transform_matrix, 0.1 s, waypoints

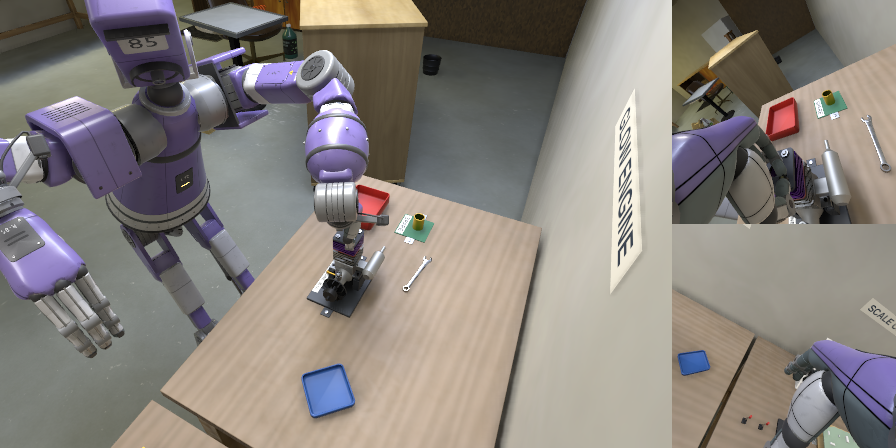R 447 -381 385, 0 0 -100, 100 0 0, 96, tips 15 -12 123, 21 106 124, 4 106 125, -13 107 122. L 510 94 159, 2 0 -100, 50 -86 1, 0, tips 16 -35 106, 19 -56 108, 7 -45 62, -11 -43 56. Base. Camera 876 -425 796, -46 58 -68, 79 61 -1
right matrix: 0.000 1.000 0.002 0.447 1.000 0.000 0.000 -0.381 0.000 0.002 -1.000 0.385; gripper: 0.096; thumb: 0.015 -0.012 0.123; index: 0.021 0.106 0.124; middle: 0.004 0.106 0.125; ring: -0.013 0.107 0.122
left matrix: 0.864 0.503 0.024 0.510 0.504 -0.864 0.001 0.094 0.021 0.011 -1.000 0.159; gripper: 0.000; thumb: 0.016 -0.035 0.106; index: 0.019 -0.056 0.108; middle: 0.007 -0.045 0.062; ring: -0.011 -0.043 0.056
base: 0.000 0.000 0.000

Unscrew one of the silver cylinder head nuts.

right matrix: 0.000 1.000 0.000 0.447 1.000 0.000 0.000 -0.381 0.000 0.000 -1.000 0.384
left matrix: 0.870 0.493 0.010 0.510 0.493 -0.870 -0.006 0.095 0.005 0.010 -1.000 0.159; gripper: 0.006; thumb: 0.017 -0.031 0.106; index: 0.019 -0.059 0.108; middle: 0.007 -0.044 0.063
base: 0.000 0.000 0.001
